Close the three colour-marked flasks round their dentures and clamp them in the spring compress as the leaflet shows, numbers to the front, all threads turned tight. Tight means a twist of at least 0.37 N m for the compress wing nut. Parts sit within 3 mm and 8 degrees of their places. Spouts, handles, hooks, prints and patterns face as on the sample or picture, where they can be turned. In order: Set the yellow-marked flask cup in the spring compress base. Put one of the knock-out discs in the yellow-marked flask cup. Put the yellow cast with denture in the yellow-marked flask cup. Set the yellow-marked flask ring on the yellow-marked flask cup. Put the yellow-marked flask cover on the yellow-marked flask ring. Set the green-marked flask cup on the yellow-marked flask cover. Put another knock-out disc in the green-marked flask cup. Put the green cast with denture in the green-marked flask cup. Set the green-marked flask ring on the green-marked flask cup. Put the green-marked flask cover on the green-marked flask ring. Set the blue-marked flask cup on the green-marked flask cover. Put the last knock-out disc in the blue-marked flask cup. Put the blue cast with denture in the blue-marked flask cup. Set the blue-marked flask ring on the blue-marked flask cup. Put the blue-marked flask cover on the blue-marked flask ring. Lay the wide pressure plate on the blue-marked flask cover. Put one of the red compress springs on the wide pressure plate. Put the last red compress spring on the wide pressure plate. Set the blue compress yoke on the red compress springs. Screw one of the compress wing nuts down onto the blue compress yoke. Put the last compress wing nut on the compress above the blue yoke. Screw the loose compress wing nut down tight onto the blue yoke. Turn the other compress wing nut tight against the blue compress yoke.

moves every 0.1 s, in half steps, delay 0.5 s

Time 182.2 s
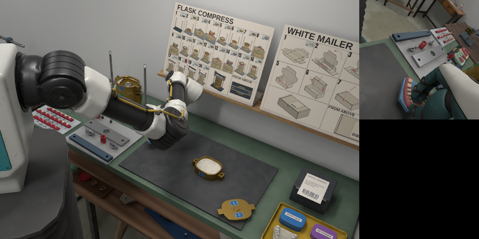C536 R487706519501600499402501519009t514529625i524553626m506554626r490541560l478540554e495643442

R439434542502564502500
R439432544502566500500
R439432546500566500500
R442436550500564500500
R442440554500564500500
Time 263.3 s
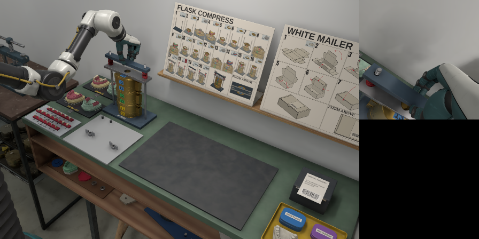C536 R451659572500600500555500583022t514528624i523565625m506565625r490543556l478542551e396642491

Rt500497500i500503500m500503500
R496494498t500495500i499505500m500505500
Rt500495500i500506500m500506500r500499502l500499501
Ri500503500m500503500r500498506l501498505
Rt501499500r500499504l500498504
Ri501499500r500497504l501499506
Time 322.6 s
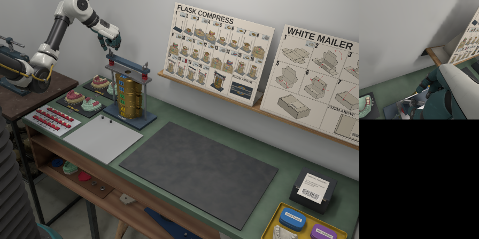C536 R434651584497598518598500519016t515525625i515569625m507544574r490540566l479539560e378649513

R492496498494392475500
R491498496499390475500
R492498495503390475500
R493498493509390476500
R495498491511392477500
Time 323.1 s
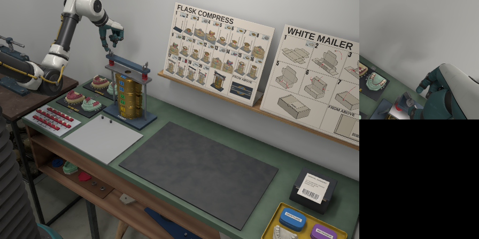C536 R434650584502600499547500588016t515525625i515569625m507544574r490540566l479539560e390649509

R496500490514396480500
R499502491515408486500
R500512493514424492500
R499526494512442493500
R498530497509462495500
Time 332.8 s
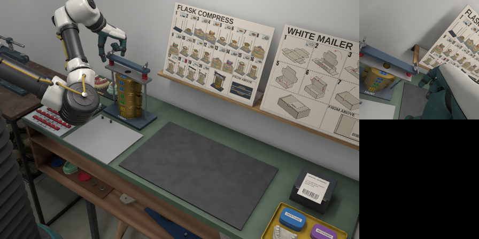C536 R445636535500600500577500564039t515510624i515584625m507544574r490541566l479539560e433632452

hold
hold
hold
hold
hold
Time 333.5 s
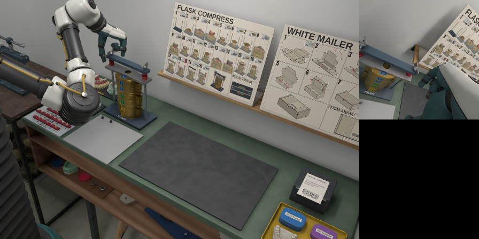C536 R445636535500600500577500564039t515510624i515584625m507544574r490541566l479539560e433632452

done
